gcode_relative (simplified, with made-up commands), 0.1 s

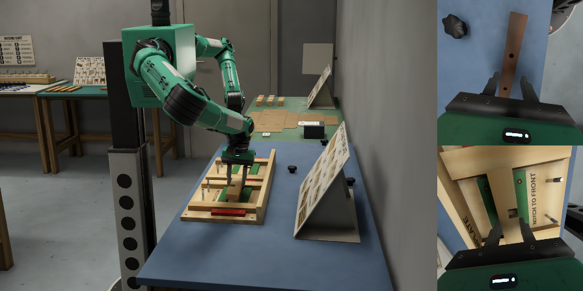R 371 -254 70, -10 0 -100, -100 0 10, 41. L 277 336 45, 0 0 -100, -97 25 0, 48. Base. Camera 616 -1826 681, -18 94 -29, 98 18 -3

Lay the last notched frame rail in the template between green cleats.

T1 G91 G1 X-1.2 Y1.0 Z-1.9 A0.0 B0.0 C0.0 S28.1
T2 G91 G1 X0.9 Y0.1 Z-2.0
